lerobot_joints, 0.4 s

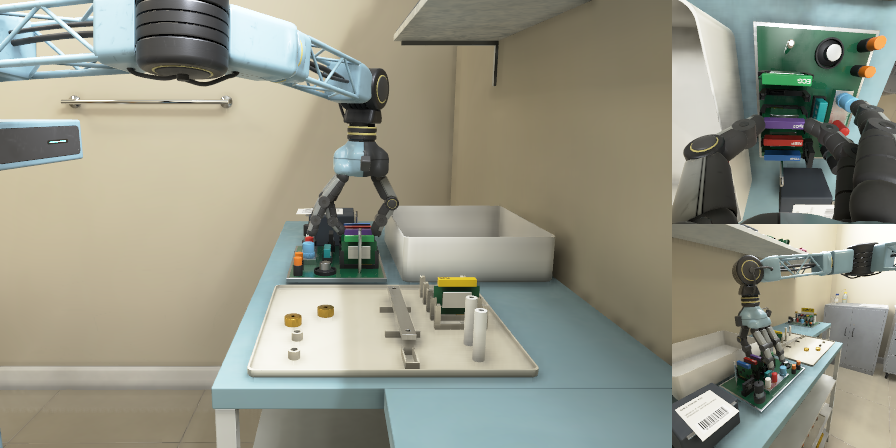R joints 20 88 82 89 94 -84 62, 743 278 87, -3 -1 -100, -99 -12 3, 51, tips 0 -37 175, 30 95 176, 0 37 177, -30 95 176. Torso joints 589. Camera 830 -856 321, -12 97 -20, 99 12 0
{"j1.pos": 19.8, "j2.pos": 87.5, "j3.pos": 82.2, "j4.pos": 88.9, "j5.pos": 93.7, "j6.pos": -83.5, "j7.pos": 61.9, "grip.pos": 33, "thumb_x.pos": 0.0, "thumb_y.pos": -37.4, "thumb_z.pos": 175.2, "index_x.pos": 30.3, "index_y.pos": 95.3, "index_z.pos": 176.2, "middle_x.pos": 0.0, "middle_y.pos": 36.6, "middle_z.pos": 177.4, "ring_x.pos": -30.3, "ring_y.pos": 95.1, "ring_z.pos": 175.7, "t1.pos": 588.7}

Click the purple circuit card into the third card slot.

{"j1.pos": 19.7, "j2.pos": 87.5, "j3.pos": 82.1, "j4.pos": 88.9, "j5.pos": 93.6, "j6.pos": -83.4, "j7.pos": 61.2, "grip.pos": 34, "thumb_x.pos": 0.0, "thumb_y.pos": -38.4, "thumb_z.pos": 175.2, "index_x.pos": 30.3, "index_y.pos": 95.2, "index_z.pos": 176.3, "middle_x.pos": 0.0, "middle_y.pos": 38.0, "middle_z.pos": 177.6, "ring_x.pos": -30.3, "ring_y.pos": 95.2, "ring_z.pos": 175.6, "t1.pos": 589.0}
